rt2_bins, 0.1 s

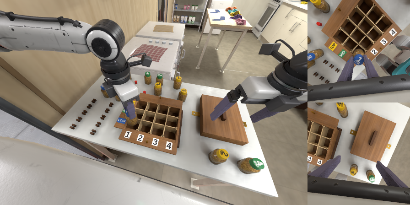R 397 -199 188, 11 2 -99, 21 -98 0, 128. L 344 171 155, 0 0 -100, -65 -76 0, 34. Base. Head 15 51. Camera 143 19 502, 61 16 -78, 26 -97 0

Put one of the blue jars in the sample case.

0 128 128 128 128 128 128 0 128 128 123 128 128 128 195 128 128 128 128 128
